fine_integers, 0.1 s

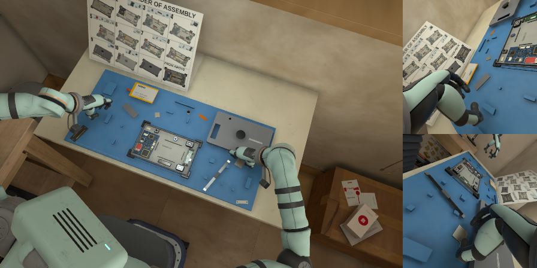R 520 -259 25, 0 0 -100, 21 98 0, 19, tips 13 17 91, 14 61 91, 6 36 62. L 484 234 95, 0 0 -100, -91 42 0, 14, tips 14 -21 91, 14 -58 91, 5 -37 62. Base. Camera 197 -206 996, 35 10 -93, 36 -93 3
52041,-25930,2455,-3357,-31197,-62,1889,1350,1731,9061,1397,6143,9131,557,3618,6192,48428,23449,9454,16887,-26485,77,1418,1430,-2061,9060,1418,-5816,9132,544,-3663,6222,0,0,0

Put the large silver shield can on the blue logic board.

51841,-25970,1898,-3495,-31212,59,1911,1346,1712,9061,1395,6148,9126,557,3652,6148,48451,23445,9443,16888,-26483,75,1457,1428,-2027,9061,1416,-5810,9136,545,-3663,6184,21,1,0
